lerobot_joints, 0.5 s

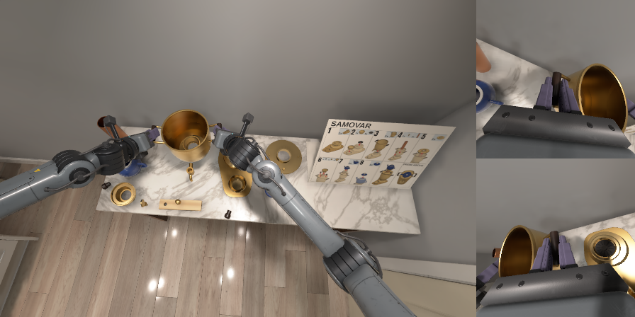R joints 23 6 -47 87 -7 -47 -113, 575 96 236, 65 44 -62, 10 -86 -50, 18. L joints 46 70 -81 108 -8 -29 -69, 546 327 236, 73 -15 -67, 12 -93 34, 18. Torso joints 570. Base. Head 5 69. Camera 215 5 917, 36 3 -93, 8 -100 0
{"right_j1.pos": 22.7, "right_j2.pos": 5.8, "right_j3.pos": -47.2, "right_j4.pos": 86.6, "right_j5.pos": -7.0, "right_j6.pos": -47.3, "right_j7.pos": -113.4, "right_grip.pos": 19, "left_j1.pos": 46.3, "left_j2.pos": 69.8, "left_j3.pos": -81.5, "left_j4.pos": 107.7, "left_j5.pos": -8.4, "left_j6.pos": -29.1, "left_j7.pos": -68.8, "left_grip.pos": 19, "t1.pos": 569.8, "forward.pos": 0.0, "left.pos": 0.0, "turn_left.pos": 0.0, "pan.pos": 4.6, "tilt.pos": 68.8}

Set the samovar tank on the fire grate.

{"right_j1.pos": 18.2, "right_j2.pos": 14.8, "right_j3.pos": -36.7, "right_j4.pos": 94.7, "right_j5.pos": -18.5, "right_j6.pos": -45.2, "right_j7.pos": -108.9, "right_grip.pos": 0, "left_j1.pos": 49.2, "left_j2.pos": 58.9, "left_j3.pos": -81.8, "left_j4.pos": 108.7, "left_j5.pos": -11.9, "left_j6.pos": -39.7, "left_j7.pos": -66.4, "left_grip.pos": 0, "t1.pos": 570.3, "forward.pos": 0.0, "left.pos": 0.0, "turn_left.pos": 0.0, "pan.pos": 4.5, "tilt.pos": 68.8}
